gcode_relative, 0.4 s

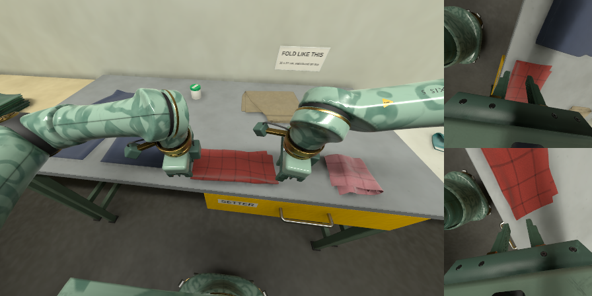R 422 -131 930, 16 -1 -99, 98 -15 16, 34. L 409 123 931, 20 0 -98, 97 12 20, 34. Base. Head 6 49. Camera 184 8 1277, 66 6 -75, 10 -100 0

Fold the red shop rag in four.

T1 G91 G1 X18.8 Y0.4 Z21.9 A0.9 B8.1 C-7.4 S34.4
T2 G91 G1 X6.7 Y-0.8 Z17.7 A-0.5 B5.6 C4.9 S34.2
